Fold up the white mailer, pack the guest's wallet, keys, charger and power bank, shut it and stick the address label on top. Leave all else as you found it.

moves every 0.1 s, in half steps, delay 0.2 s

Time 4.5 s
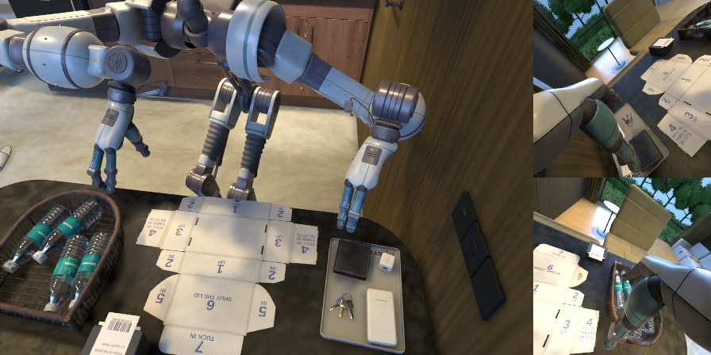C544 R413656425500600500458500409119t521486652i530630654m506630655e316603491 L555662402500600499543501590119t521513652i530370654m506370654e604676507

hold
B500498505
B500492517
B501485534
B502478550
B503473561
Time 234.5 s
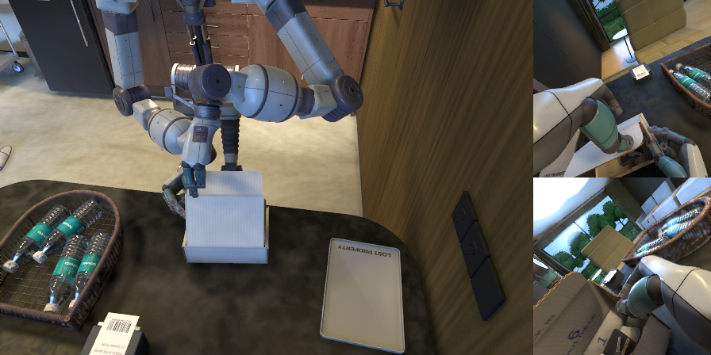C544 R446696423543521412410501456000t521548653i525568655m509556579e370692564 L458665420489599496501504600034t522479653i521404654m509445593e560653505

L529534485487512513500t498493500i501505500
L526530488492510510500t498489500i501508500
L523522491496508509500t497488500i501510501
L519518494497508507500t497488499i501511500
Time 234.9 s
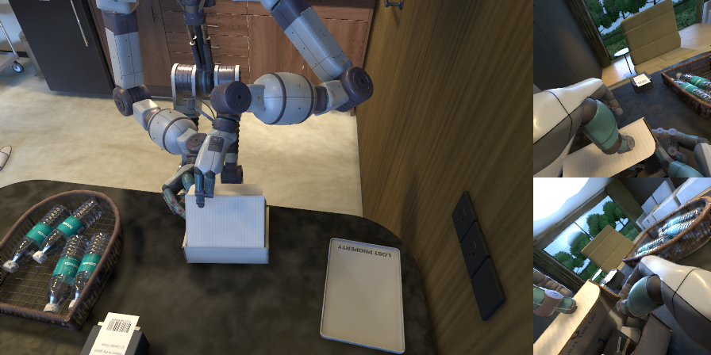C544 R447696423543521412410500456000t521548653i525568655m509556579e370692564 L463672417479597486507516598033t524479654i522407654m509445593e570651517

L517514494499506506500t497500499i501504500
L516512496501504504500i500504500
L516510496503504503500t496497499i500503499
L514510499503504503500t497491499i500506499m500500497
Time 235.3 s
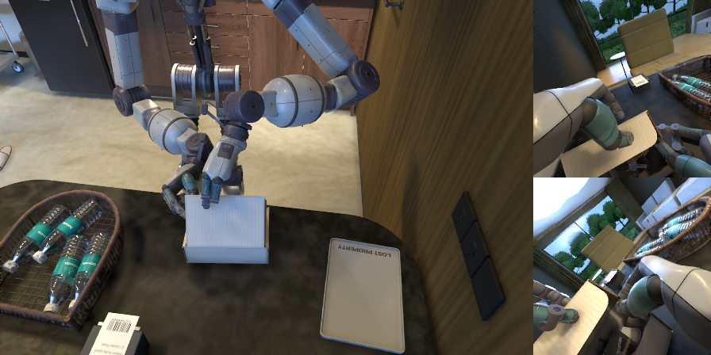C544 R447696423543520412410501456000t522548653i525568655m509556579e370692564 L466674417474595487511517598022t525474653i523417655m509445593e574648520

L514508499503504503500t497491499i501505499m500501496
L514508497500504502500m500501496
Lm500500496
L505506497500502500500
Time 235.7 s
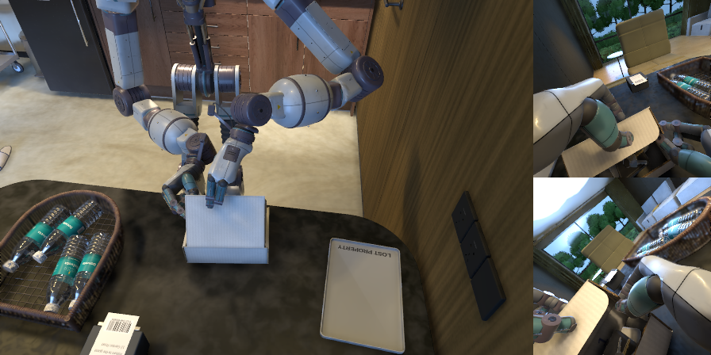C544 R447696423543520412410501456000t522548653i525568655m509556579e370692564 L468675418471595490514515598017t525471653i524423654m509446589e577646521

hold
Lm500500499
L505504497
Rt503516495i502488496 L510508500494500501500
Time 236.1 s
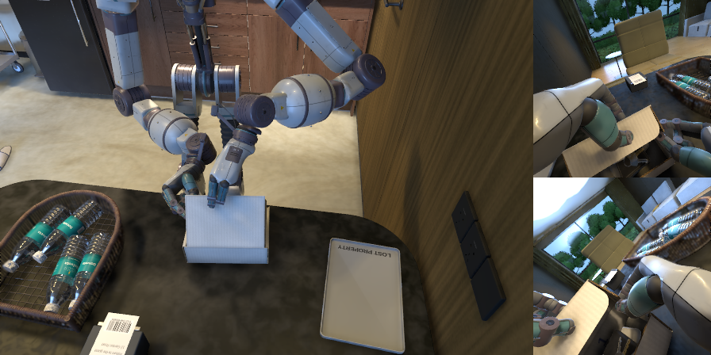C544 R447696423543521412410501456000t522548653i525568655m509556579e370692564 L468676418470595490515515598016t525470653i524423654m509446586e577645522

Rt502512496i501491497 L515510501490500500500
Rt501504499i501497499 L513510501
Rt501500500i500501500 Lt496498500e507494505
Rt501500500 Li500502499
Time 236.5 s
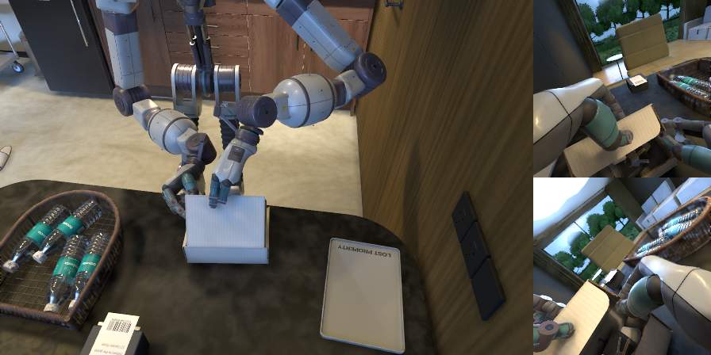C544 R447696423543521412410501456000t521547654i525568655m509556579e370692564 L470676418470594486515519597015t525469653i524422654m509446586e579645525

Rt500500499
Rt500500499i500501500 L503506497500500500500
Rt500498500i499503500
Rt500493500i499508500m500499503
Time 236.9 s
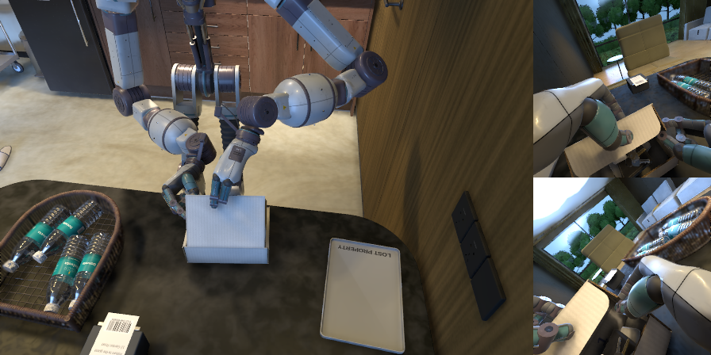C544 R447696423544521413410501455000t522545654i525570655m509556579e370692564 L470676418470594486515519597015t525470653i524422654m509446586e579644525

Rt500493499m500499504
Rt500496499i500504500m500499509
R499500504t499500500m500500505
R491496525t500498500i500502500m500500503
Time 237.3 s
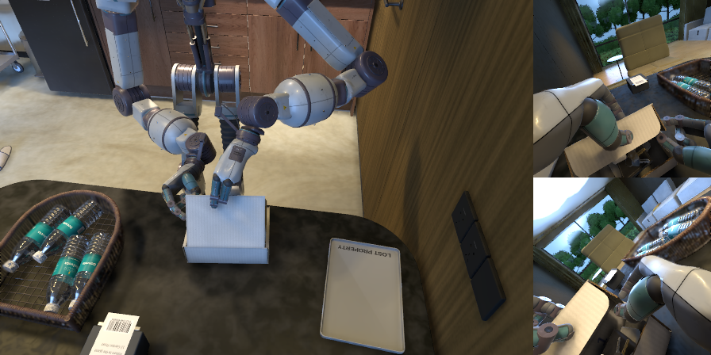C544 R447696423544521413411501455007t522539653i524577655m509555584e370692564 L470676418470594486515519597015t525470653i524422654m509446586e579644525

R480490548500498502500i499502500m500500503 L504508499496500501500
R465480555504494507500t500498500e440490542 L505518513484500502500
R453472546507488515500m500500503 L504528528472498502500
R444468525511480520500m500500503 L500536535463494500500
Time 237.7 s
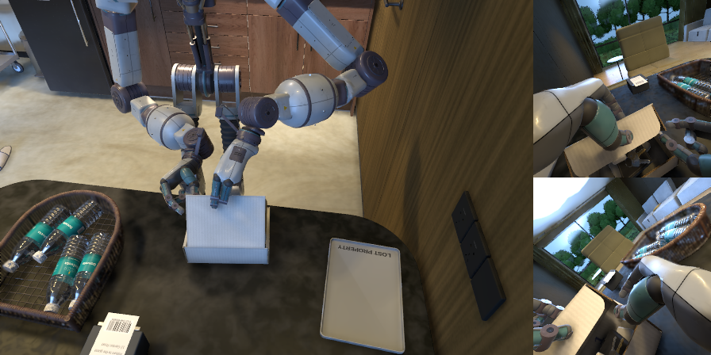C544 R442694431545523414411499454009t521537653i523579655m509555589e363691571 L470678419469593482515523596015t525469653i524422654m509446586e580645528

R443468511514476524500e389470488 L495538534462490496500
R443466503514474526500m500500502e383462471 L494538530464488494500
R445466500514474526500e383452463 L493538524465486491500t499498500
R445464500516476525500m500500501e384442457 L495538522465482490500
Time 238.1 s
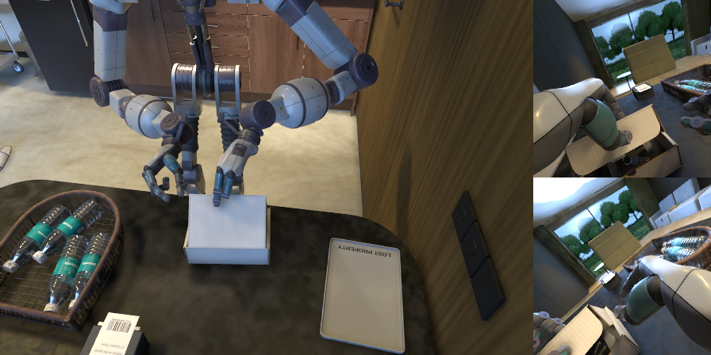C544 R431688436553539425421490440010t521537653i523579655m509555592e340685569 L470684425472586458510546588015t523469653i523422654m509446586e575658548

R445466502516476525500e384434450 L492538520467480489500t501498500
R445468502516474527500 L492540520467480491500
R449470501516476525500 L493538516469482491500
R467478499509484514500 L496528509480488492500t502496499i501505499
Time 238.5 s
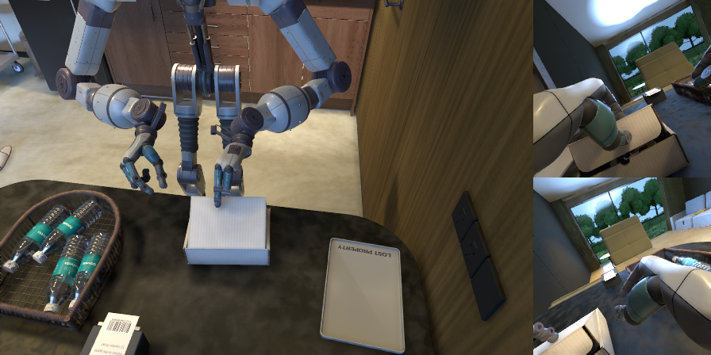C544 R420682437556557440436484425010t521537653i523579655m509554593e316672559 L469690429485575436504565576015t522469653i523421654m509446586e555674571

R488492501503494505500
L502506500i500505499
Le498500500
hold
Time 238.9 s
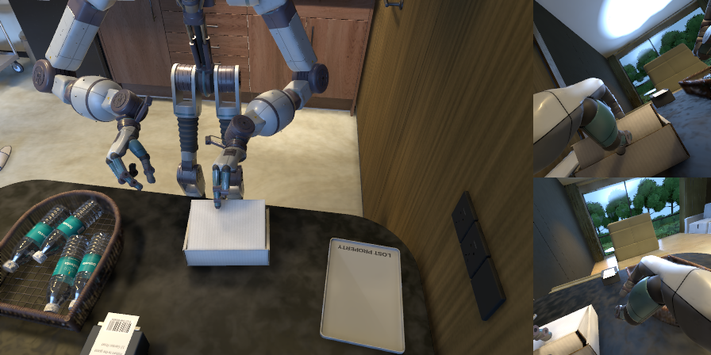C544 R415679437556563446443483420010t521537653i523579655m509555593e308665556 L469693430491570429502571570016t523469653i524421654m509446586e544679580

hold
hold
hold
R502502498
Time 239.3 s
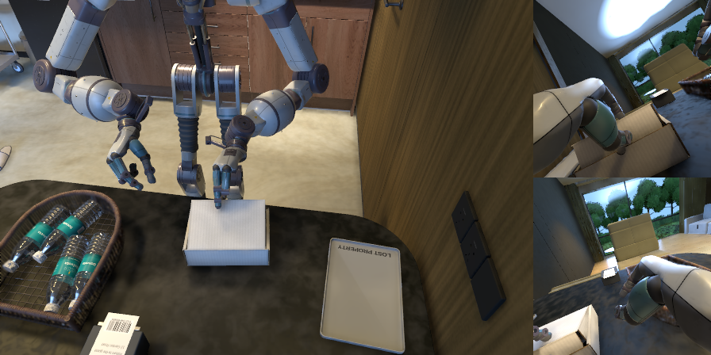C544 R415679437556563446442483420010t521537653i523579655m509554593e308665556 L469693430491570429502571570016t523469653i523421654m509446586e544679580

R503502497
hold
hold
hold
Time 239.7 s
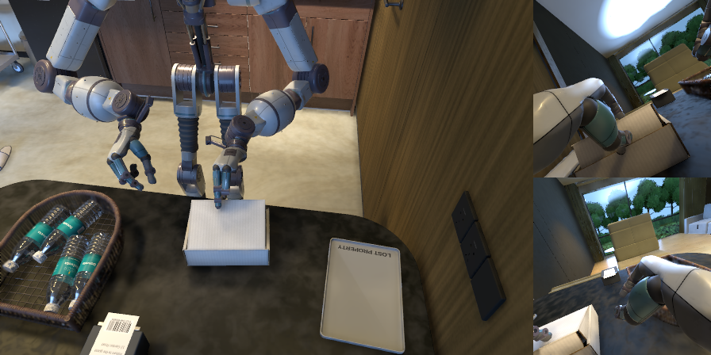C544 R416679437556563446442483420010t521537653i523579655m509554593e309666556 L469693430491570429502571570016t523469653i523421654m509446586e544679580

L499502494507490496500t501498500i500502500
L498504490515484493500t499500500i500501500
L496502491523486491500t500501500i500499500
L499502494529492493500
L501500496534496498500t500501500i500498500e523494429
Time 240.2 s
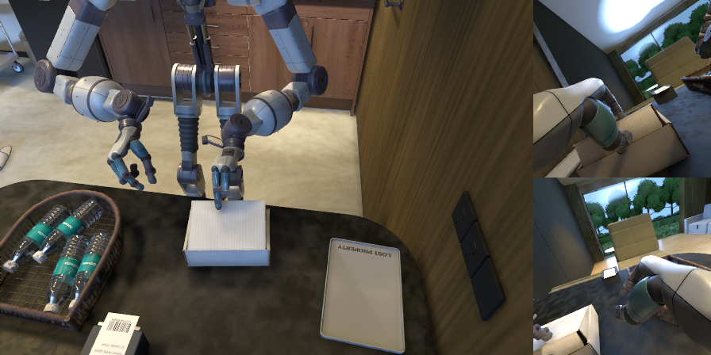C544 R416679437556563446442483420010t521537653i523579655m509555593e309666556 L469694429498575433499567575016t523470653i523421654m509446586e542681575

L502500498537498500500t500502500
L502500498539500499500t500505500i499495500
L500498498537500500500t499508500i498487500m500500503
L500502500533500499500t499509500i498483500
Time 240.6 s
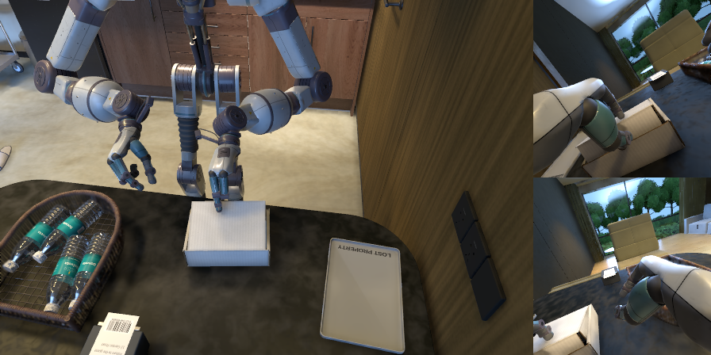C544 R416679437556563446442483420010t521537653i523579655m509554593e309666556 L469694430501588453498547588020t523472653i523418654m509446586e546680561

L500506500529502500500t499506500i498484499m499500505
L500516502527500500500t499502500i499490499m499500504
L501526504525500501500m500500503e499496467
L501536504m500500502
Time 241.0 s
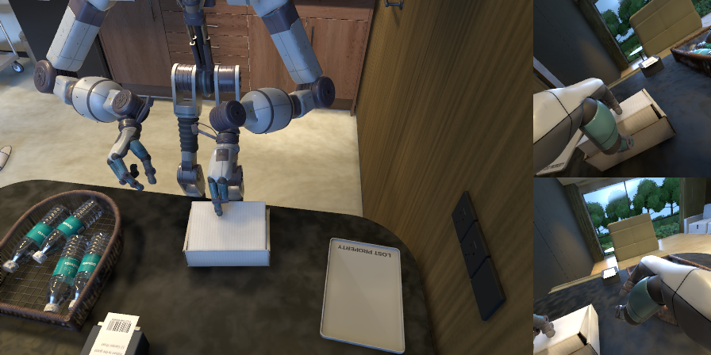C544 R416679437556563446442483420010t521537653i523579655m509554593e309666556 L469695430500597474499526597037t522480653i521399654m509446590e546679551

L500534500i500502501
L500532502i500503501
L500522500502500500500t500505500i501499501
L500504500i501499501
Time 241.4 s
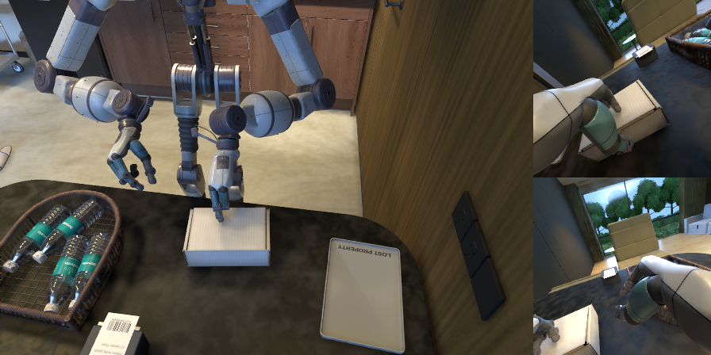C544 R416679437556563446442483420010t521537653i523579655m509555593e309666556 L469702432500598482498518598039t521480653i520397654m508446593e546679550

L500490500i501500501
L499472496506500501500
L499454496506500501500i501502500
L500444498510500500500i500502500
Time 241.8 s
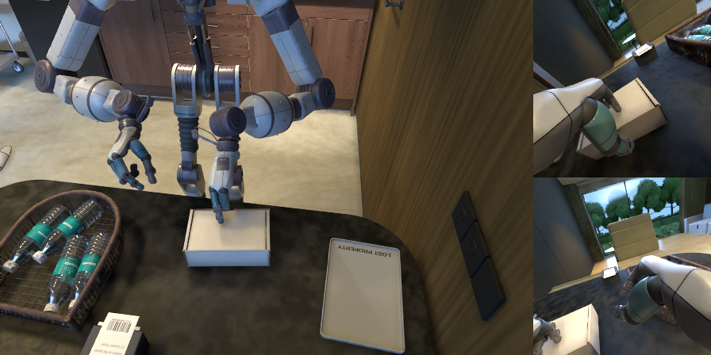C544 R416679437556563446442483420010t521537653i523579655m509554593e309666556 L469701432500599483499517599043t521485653i521396655m508446593e546679549

L500444498510500500500e498494453
L502464498508500500500
L502488500504500499500
L500500500
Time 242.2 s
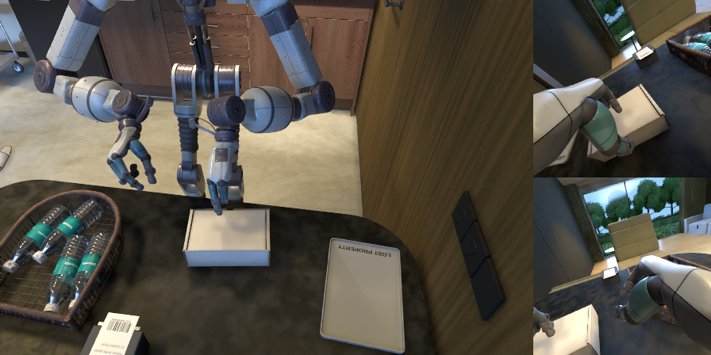C544 R416679437556563446442483420010t521537653i523579655m509554593e309666556 L469690431500599489498511599043t521485653i521398655m508446593e545678541

hold
hold
hold
hold
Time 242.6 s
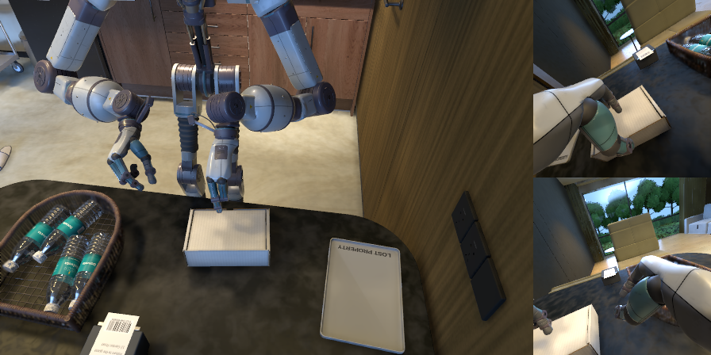C544 R416679437556563446442483420010t521537653i523579655m509554593e309666556 L469689432500599490498510599043t521485653i521398655m508446593e545678541

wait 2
R504502464497500513500t500499500i500501500e512504464 L522498487504516499500
R508506428492498528500e528510432 L546494475508530498500
R512506409491498535500e535510418 L560490468508536498500
R513510413492498537500e536508422 L561494470510538500500
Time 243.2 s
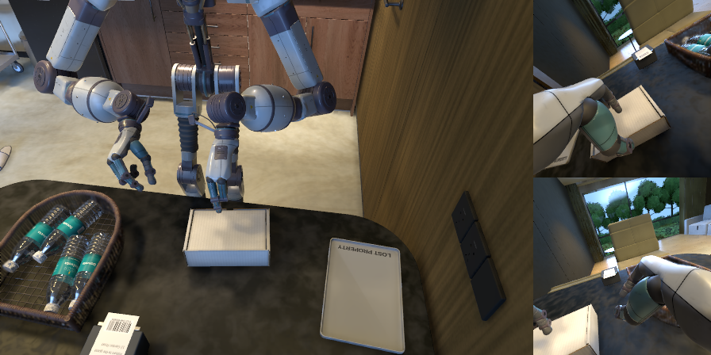C544 R416679432552565445444477420011t521536653i523579655m509555593e312667549 L472689430501600491506508599043t522485653i521398655m508446593e552673538

R510504416490498535500e536504424 L559488470510540500500
R508504418490498535500e537500428 L557486471510540500500
R508506416491500535500e537498428 L557488471508538500500
R509506414491500535500e537496430 L559488470508538500500
